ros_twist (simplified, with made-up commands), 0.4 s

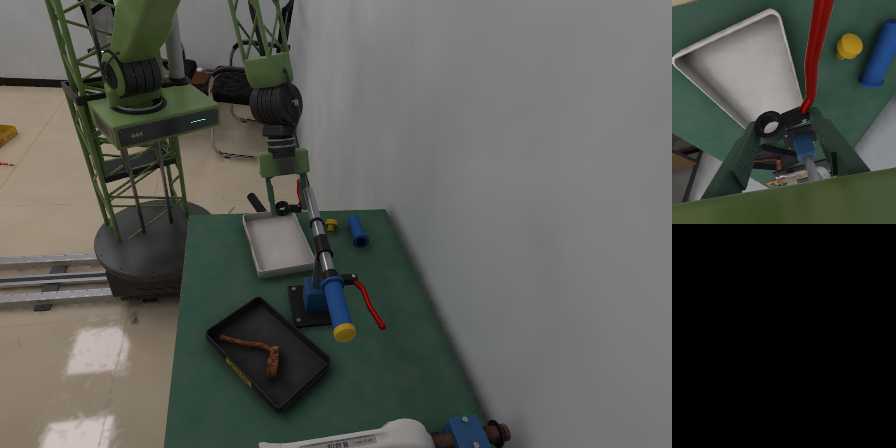R 795 47 96, 40 -11 -91, 46 89 9, 63. Camera 1390 -451 694, -52 58 -63, 68 73 12

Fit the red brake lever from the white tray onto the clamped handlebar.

twist: {linear: {x: -0.013, y: 0.052, z: 0.057}, angular: {x: 0.09, y: 0.06, z: -0.07}}
gripper: {position: 0.053}
